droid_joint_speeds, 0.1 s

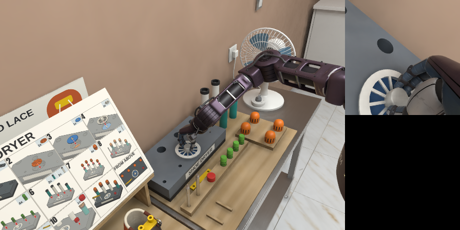R joints 85 46 -113 94 44 -61 96, 563 -231 97, -2 2 -100, 90 -44 -3, 22, tips 14 22 104, 21 56 105, 5 57 105, -8 35 47, -18 35 43. Torso joints 714. Base. Camera 322 514 794, 30 -77 -57, -95 -31 -8

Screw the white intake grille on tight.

[0.26, -0.74, -0.50, -0.70, 0.98, -0.73, 1.50, 0.91, 0.000, 0.000, 0.000, 0.000, 0.000, 0.000, 0.000, 0.000, 0.000, 0.000, 0.000, 0.000, 0.000, 0.000, 0.000, 0.013, 0.000, 0.000, 0.00]
